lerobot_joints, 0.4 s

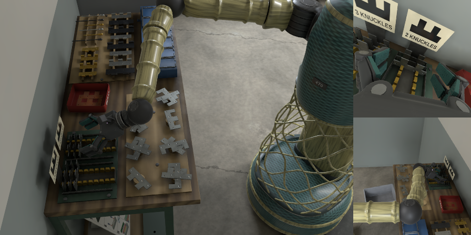R joints 99 44 67 92 30 69 93, 992 -359 60, 78 -43 -46, -45 -89 7, 106. Torso joints 559. Camera 1198 470 1038, -40 -54 -74, -80 60 -1
{"j1.pos": 98.9, "j2.pos": 44.4, "j3.pos": 67.0, "j4.pos": 91.8, "j5.pos": 29.7, "j6.pos": 68.5, "j7.pos": 93.5, "grip.pos": 95, "t1.pos": 559.1}

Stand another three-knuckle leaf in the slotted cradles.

{"j1.pos": 107.2, "j2.pos": 45.4, "j3.pos": 65.0, "j4.pos": 99.1, "j5.pos": 55.3, "j6.pos": 67.8, "j7.pos": 58.8, "grip.pos": 95, "t1.pos": 559.4}
